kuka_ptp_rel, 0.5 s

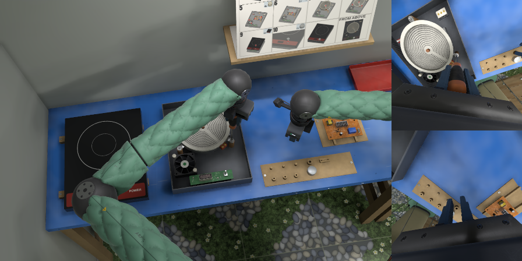R joints 65 43 -81 116 -111 90 23, 656 -121 117, 0 0 -100, 75 -66 0, 17. L joints 71 36 -77 107 75 -95 25, 732 75 201, 0 0 -100, -69 -72 0, 29. Torso joints 768. Base. Camera 105 317 1415, 46 -8 -89, -26 -96 -5

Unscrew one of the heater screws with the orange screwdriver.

L: PTP_REL {A1 -3.93, A2 -0.54, A3 5.04, A4 0.22, A5 -2.35, A6 -3.26, A7 58.29}
L: GRIP(0.0)
